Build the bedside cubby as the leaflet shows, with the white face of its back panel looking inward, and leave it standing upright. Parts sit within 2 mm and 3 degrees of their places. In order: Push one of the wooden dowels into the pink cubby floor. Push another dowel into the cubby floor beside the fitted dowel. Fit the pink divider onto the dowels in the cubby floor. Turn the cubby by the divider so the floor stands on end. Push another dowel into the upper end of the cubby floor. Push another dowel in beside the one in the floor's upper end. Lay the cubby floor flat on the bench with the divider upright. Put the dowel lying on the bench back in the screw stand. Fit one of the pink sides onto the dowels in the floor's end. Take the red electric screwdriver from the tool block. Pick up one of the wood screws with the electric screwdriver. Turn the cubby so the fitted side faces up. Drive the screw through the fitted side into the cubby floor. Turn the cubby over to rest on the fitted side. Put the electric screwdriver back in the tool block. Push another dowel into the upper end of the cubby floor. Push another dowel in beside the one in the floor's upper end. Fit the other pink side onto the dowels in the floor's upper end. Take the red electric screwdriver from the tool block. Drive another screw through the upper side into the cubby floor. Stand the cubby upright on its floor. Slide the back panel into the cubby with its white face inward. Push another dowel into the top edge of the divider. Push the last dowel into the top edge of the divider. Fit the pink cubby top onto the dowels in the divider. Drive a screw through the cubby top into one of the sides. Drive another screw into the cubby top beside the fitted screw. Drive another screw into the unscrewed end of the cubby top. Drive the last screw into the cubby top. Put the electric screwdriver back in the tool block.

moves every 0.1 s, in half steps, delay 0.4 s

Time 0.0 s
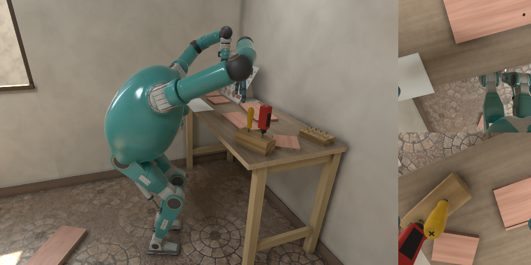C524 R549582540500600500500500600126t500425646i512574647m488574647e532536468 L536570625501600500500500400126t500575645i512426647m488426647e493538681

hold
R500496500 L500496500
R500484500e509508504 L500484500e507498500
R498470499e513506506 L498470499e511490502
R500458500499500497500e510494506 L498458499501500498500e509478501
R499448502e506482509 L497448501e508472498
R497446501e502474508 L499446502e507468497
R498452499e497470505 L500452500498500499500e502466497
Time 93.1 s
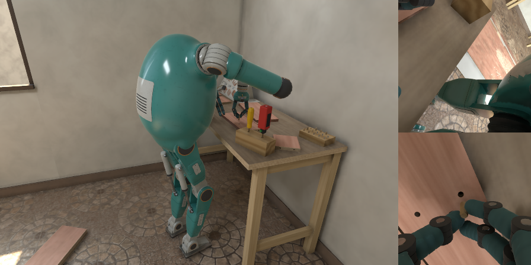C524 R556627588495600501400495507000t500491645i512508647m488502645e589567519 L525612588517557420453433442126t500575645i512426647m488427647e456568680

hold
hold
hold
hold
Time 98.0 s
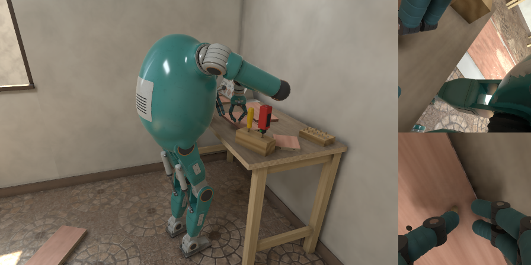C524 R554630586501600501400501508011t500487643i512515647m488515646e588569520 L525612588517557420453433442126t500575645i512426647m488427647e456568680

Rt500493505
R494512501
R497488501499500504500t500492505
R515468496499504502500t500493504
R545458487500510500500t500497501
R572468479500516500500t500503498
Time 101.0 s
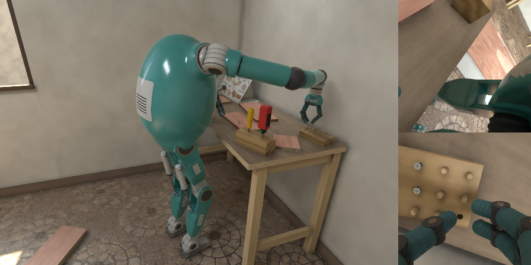C524 R647621556500600500429500570014t500483646i512515647m488515646e595552503 L525612588517557420453433442126t500575645i512426647m488427647e456567680

R502532501
R500518500
hold
R498504499
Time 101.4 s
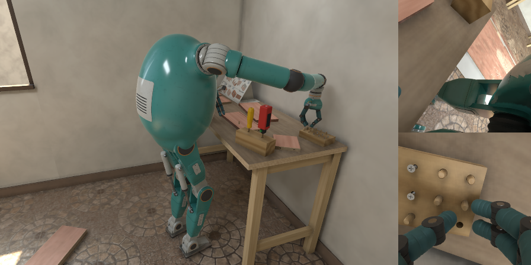C524 R647628556499600500428500569014t500483646i512515647m488515646e594556505 L525612588517557420453433442126t500575645i512426647m488427647e456568680

hold
hold
hold
R498502499t500505500i500495500m500496500
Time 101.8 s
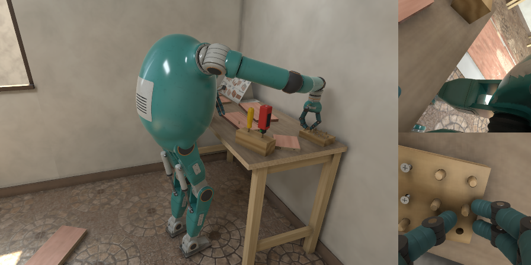C524 R647630556500600500428500569014t500484645i512515647m488515646e594557505 L525612588517557420453433442126t500575645i512426647m488427647e456567680

hold
R497500501t500505500i500495500m500495500
Rt500505500i500495500m500495500
Rt500505500i500495500m500495500
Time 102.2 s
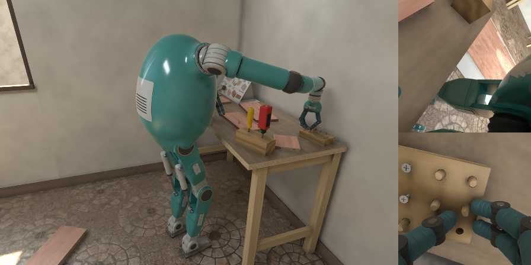C524 R647630556500600500428500569013t500484645i512514647m488514646e594557505 L525612588517557420453433442126t500575645i512426647m488427647e456568680

Rt500503500i500498500m500495500
Rt500501499m500499500
Rt500504498i500496498m500499499
Rt500507497i500493497m500497498
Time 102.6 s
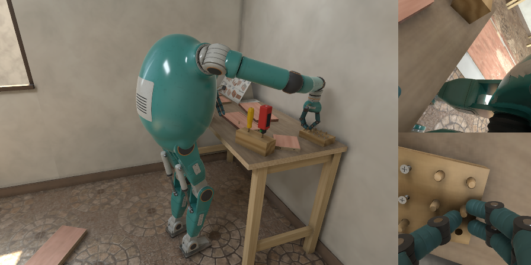C524 R646630556500600500428500569002t500490646i512509647m488509647e594557505 L525612588517557420453433442126t500575645i512426647m488427647e456568680

Rt500512494i500490495m500493496
R500498500t500514493i500487494m500492496
R500496500
Ri500486494m500495498
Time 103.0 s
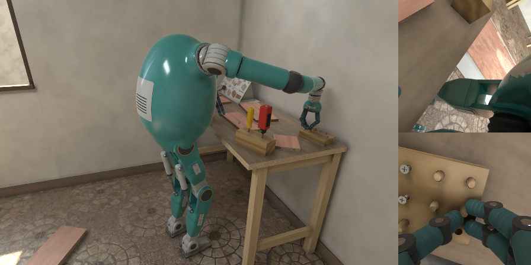C524 R646630556500600500428500569000t500492645i512509647m488505645e594557505 L525612588517557420453433442126t500575645i512426647m488427647e456568680

R500498500t500511495
hold
hold
R500502500t500509496i500488495m500497499
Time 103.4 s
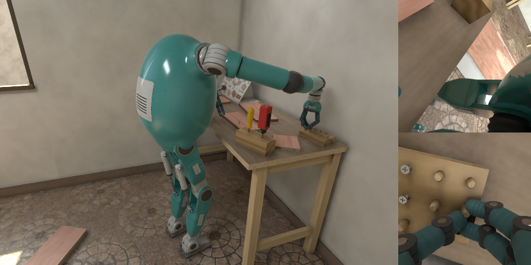C524 R646629556500600500428500569000t500493644i512509647m488501644e594557505 L525612588517557420453433442126t500575645i512426647m488427647e456567680

R500504500t500503498i500495498m500499499
Rt500499500i500501500m500501500
Rt500498500i500502500m500502500
Rt500497500i500503500m500503500
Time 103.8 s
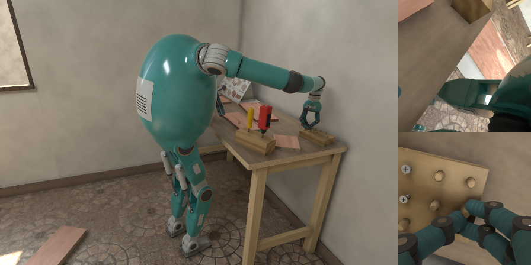C524 R646629556500600500428500569000t500493644i512509647m488501644e594557505 L525612588517557420453433442126t500575645i512426647m488427647e456567680

Rt500496500i500504500m500504500
Rt500494500i500504499m500508501
Rm500509502
Rt500497501
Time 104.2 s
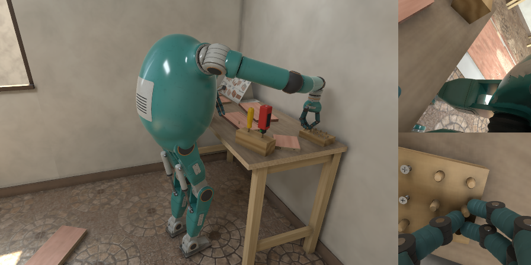C524 R646630556500600500428500569001t500490645i512512647m488504644e594557505 L525612588517557420453433442126t500575645i512426647m488427647e456568680

Rt500503501i500495500m500500502
Ri500496500
R502500501t500505500i500495500m500497501
Rt500506500i500495500m500495500
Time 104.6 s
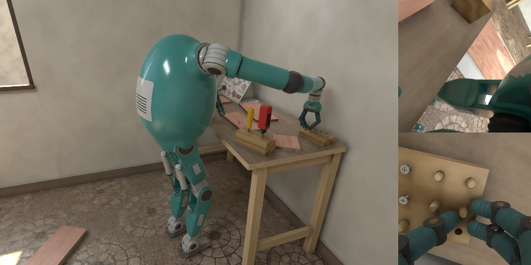C524 R646630556500600500428500569011t500485645i512515646m488512645e594557505 L525612588517557420453433442126t500575645i512426647m488427647e456568680

Rt500505500m500495500
Rt500501500i500499500m500495500
Rt500503498i500497498m500499499
Rt500506497i500495497m500498498
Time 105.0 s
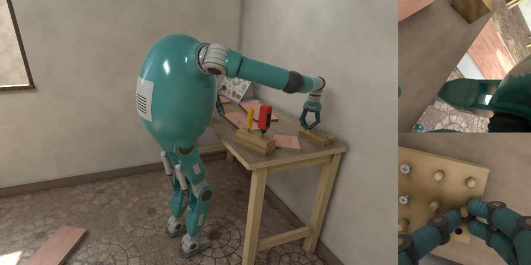C524 R647630556500600500428500569003t500490646i512510647m488509647e594557505 L525612588517557420453433442126t500575645i512426647m488427647e456568680

Rt500506497
Rt500506498i500494498m500498499
Ri500493498
hold
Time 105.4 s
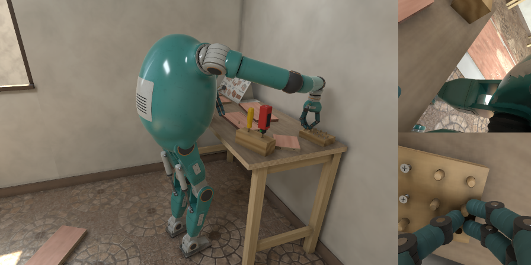C524 R647630556500600500428500569000t500492645i512510646m488505646e594557505 L525612588517557420453433442126t500575645i512426647m488427647e456568680

hold
hold
R500498500t500508496i500490496m500496498
R500496500t500513493i500487494m500493496
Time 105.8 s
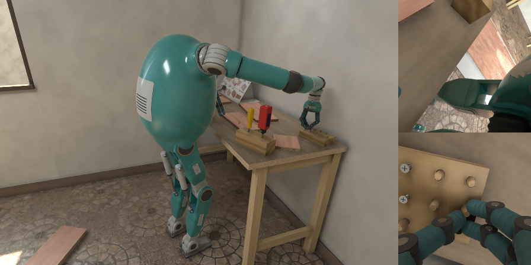C524 R647630556500600500428500569000t500493645i512510647m488504645e594557505 L525612588517557420453433442126t500575645i512426647m488427647e456568680

Rm500493497
Ri500486494
hold
hold
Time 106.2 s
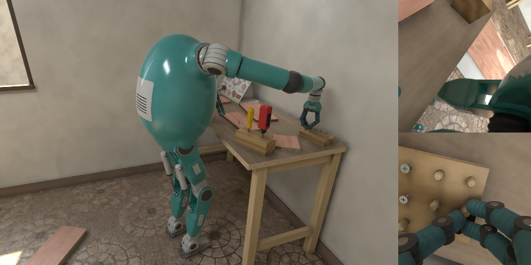C524 R646629556500600500428500569000t500493645i512510647m488502644e594557505 L525612588517557420453433442126t500575645i512426647m488427647e456568680

R500488500
R500478500
R500468500
R496466502
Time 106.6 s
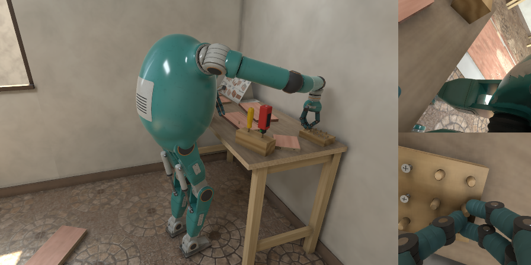C524 R647629556500600500428500569000t500494644i512510647m488501644e594556505 L525612588517557420453433442126t500575645i512426647m488427647e456568680

R474466514500496500500e504480486
R446472531499492502500e503484485
R423480542499488504500
R409492550500484507500
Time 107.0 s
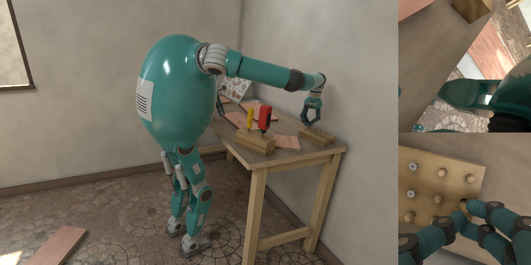C524 R646622557500600500428500569000t500494644i512510647m488501644e595554503 L525612588517557420453433442126t500575645i512426647m488427647e456567680

R404496553500484507500
R402502552500484507500
R401508551500484507500
R403510551500484507500
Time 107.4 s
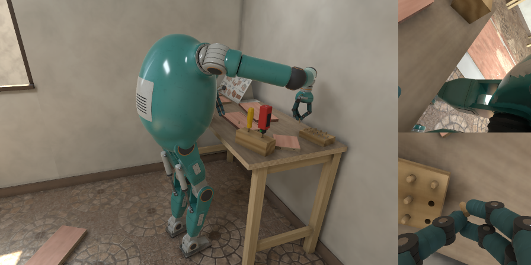C524 R631618565497600500422498563000t500494644i512510647m488501644e595552501 L525612588517557420453433442126t500575645i512426647m488427647e456568680

R403512551502484508500
R402514550503484507500
R403516548501484506500t500511495i500485494
R407516546501484506500e494516542
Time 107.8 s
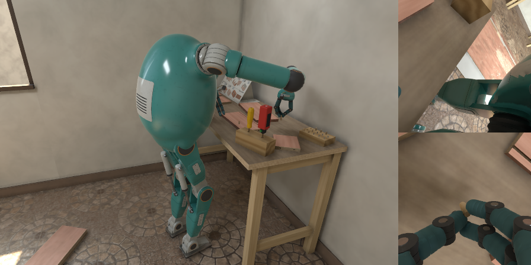C524 R606619578492600499415494552000t500494644i512510647m488501644e594556505 L525612588517557420453433442126t500575645i512426647m488427647e456568680

R419512542501486506500
R432510534502490504500
R446508526502492504500
R461508519501494503500
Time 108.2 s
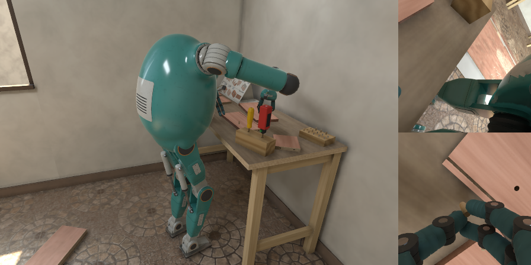C524 R588622587489599499410490542000t500494645i512509647m488501644e593561513 L525612588517557420453433442126t500575645i512426647m488427647e456568680

R481504511
hold
R500500500
hold
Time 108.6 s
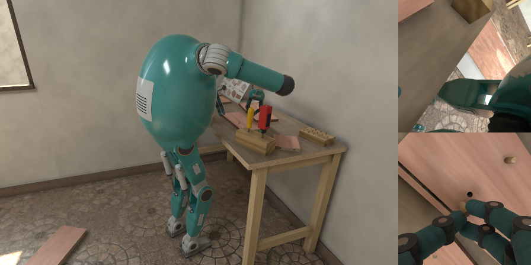C524 R575624593486599499408487536000t500493645i512509647m488501644e591564519 L525612588517558420453433442126t500575645i512426647m488427647e456568680

hold
R501510496504498505500
R499520490506500509500
R499522490506500506500i500485493m500495498
R498518496504500505500
hold
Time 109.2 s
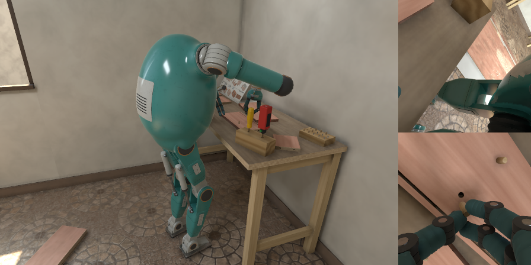C524 R574624594486599500407487535000t500493645i512509647m488501644e590564519 L525612588517557420453433442126t500575645i512426647m488427647e456568680

hold
hold
R500500500
hold
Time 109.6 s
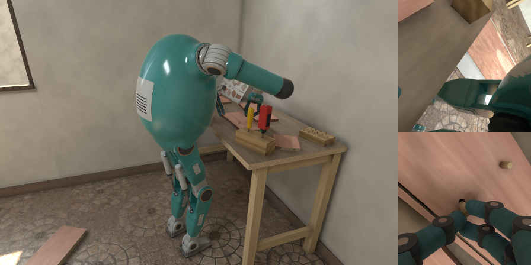C524 R574629592481598503408481535000t500493645i512509647m488501644e590567516 L525612588517557420453433442126t500575645i512426647m488427647e456568680

hold
R500502500
R500504500501500498500
R500506500
R500508500
R500510500
R500510500
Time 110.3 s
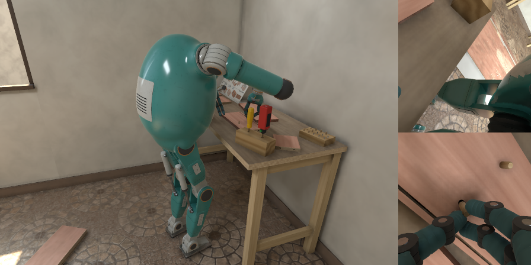C524 R574629593481598504408481535000t500493645i512509647m488501644e590567516 L525612588517557420453433442126t500575645i512426647m488427647e456568680

R500510500i500484492
R500506500
hold
hold
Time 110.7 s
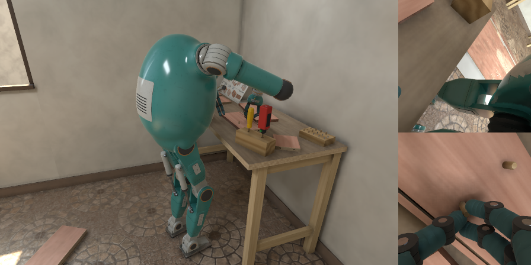C524 R574631593482598504408481535000t500494645i512509647m488501644e589568516 L525612588517558420453433442126t500575645i512426647m488427647e456568680

hold
hold
hold
hold
R500500500
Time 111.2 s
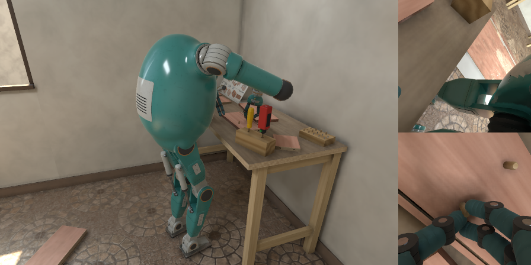C524 R574631593482598504408481535000t500493645i512509646m488501644e589568516 L525612588517557420453433442126t500575645i512426647m488427647e456568680

hold
hold
hold
R500500500
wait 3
Rt500508497i500489495m500496498
Rt500502499i500497499m500499500
Rt500499500i500501500m500501500
Rt500498500i500502500m500502500
Rt500497500i500503500m500504500
Rt500496499i500504499m500506500
Rt500493500i500506500m500509502
Ri500503500m500509502
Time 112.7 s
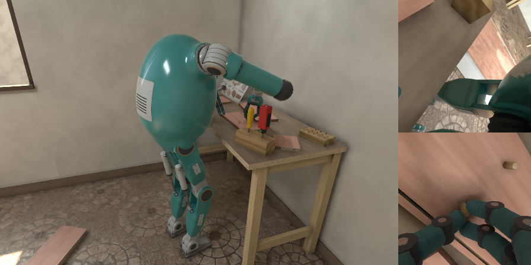C524 R574631592482598504408481535000t500491645i512511647m488502644e589568516 L525612588517557420453433442126t500575645i512426647m488427647e456568680

Ri500501500
Rm500504501
hold
Rm500502500
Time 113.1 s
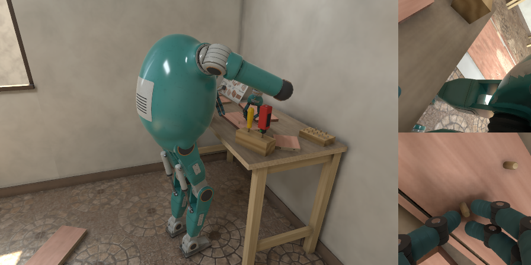C524 R574631592482598504408481535012t500485645i512516647m488511646e589568516 L525612588517557420453433442126t500575645i512426647m488427647e456568680

hold
Rm500501500
hold
R500498500
R497484501499500497500
R494474501499500494500
R492482502497500491500
R488496499496500485500
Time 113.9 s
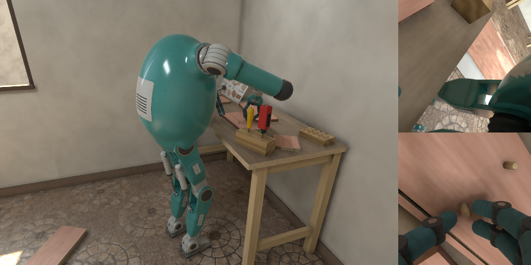C524 R574631592482598504408481535014t500484645i512516646m488515646e589568516 L525612588517557420453433442126t500575645i512426647m488427647e456568680

R486500500497500483500
R486498500498500484500
R486498500497500486500
R488500499498500489500
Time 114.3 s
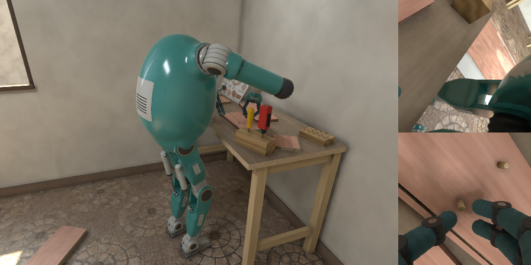C524 R572627593489599502407489535014t500484645i512516646m488515646e590566517 L525612588517557420453433442126t500575645i512426647m488427647e456568680

R494508501
R499514502
R500516500
R498520499
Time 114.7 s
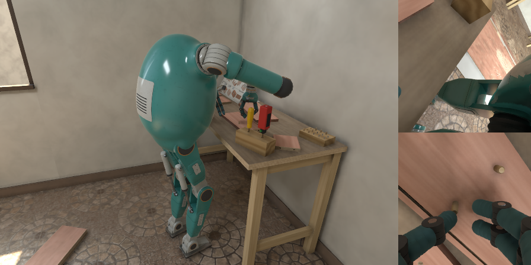C524 R569627593499600500406499535014t500484645i512516646m488515646e590566520 L525612588517557420453433442126t500575645i512426647m488427647e456568680

R498524499t500499501
R498528499499500502500
R497530501t500498502
R496532499
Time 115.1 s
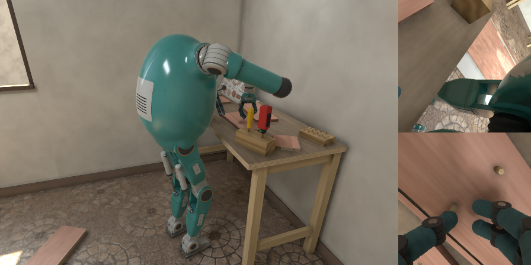C524 R569629593501600501406500535013t500485644i512516646m488515646e589566520 L525612588517558420453433442126t500575645i512426647m488427647e456568680

R496530499t500497503
Rt500496504
Rt500495504
Rt500494505
